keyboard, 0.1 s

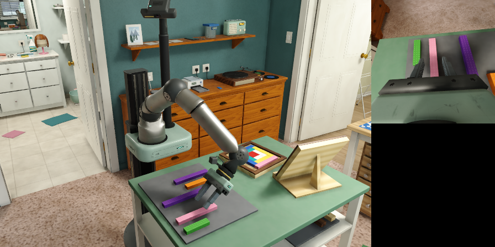R 51 719 923, -65 66 -39, -52 0 86, 46. Base. Camera 783, -1 40 92, 100 2 0

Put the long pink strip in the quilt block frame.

> a5 f7 s3
